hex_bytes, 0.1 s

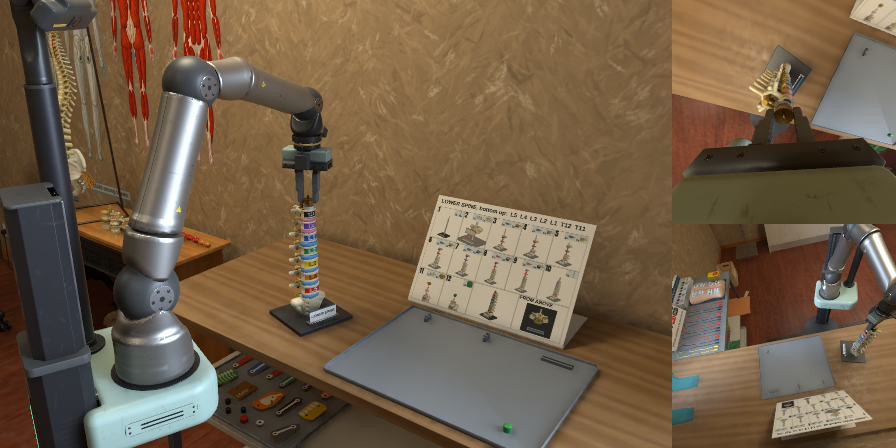R -70 430 1422, 0 100 0, 96 0 -29, 26. Base. Camera 754, 0 33 94, 100 1 0

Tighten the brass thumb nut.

800800800800800800FFF800800800
